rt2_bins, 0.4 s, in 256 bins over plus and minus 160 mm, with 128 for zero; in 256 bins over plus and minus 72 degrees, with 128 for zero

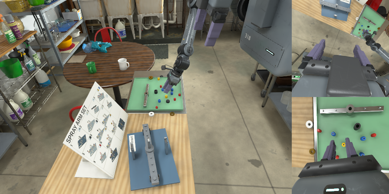R 350 -396 934, 50 -2 -87, -4 -100 0, 33. L 305 25 1454, 15 -13 -98, 1 -99 13, 94. Base. Camera 538 587 1687, -4 -78 -63, -99 12 -8

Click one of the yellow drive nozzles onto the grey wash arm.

0 126 122 117 128 128 128 165 128 128 128 128 128 128 0 128 128 128
